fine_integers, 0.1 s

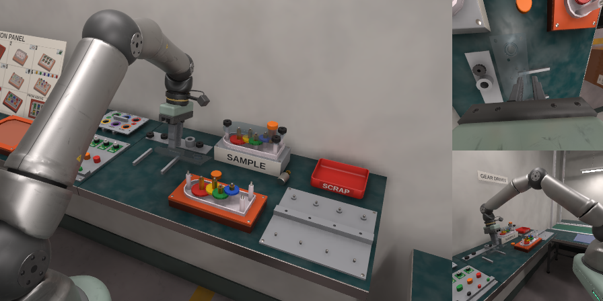R 568 -247 57, -20 14 -97, -80 55 25, 18. Base. Camera -342 -247 601, 83 -14 -54, -16 -99 0
56766,-24662,5750,13938,-26632,-3338,1813,0,0,0

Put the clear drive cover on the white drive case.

56747,-24666,5412,13991,-26631,-3319,1813,9,13,1
